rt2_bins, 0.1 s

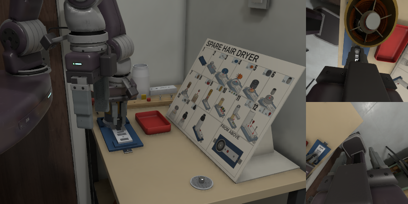R 316 -193 202, 1 0 -100, -25 -97 0, 71. L 335 112 55, -5 15 -99, 96 29 -1, 15. Base. Camera 411 -738 429, 3 93 -35, 100 -3 0

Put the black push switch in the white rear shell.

0 128 128 128 128 128 128 61 128 128 127 128 128 128 255 128 128 128
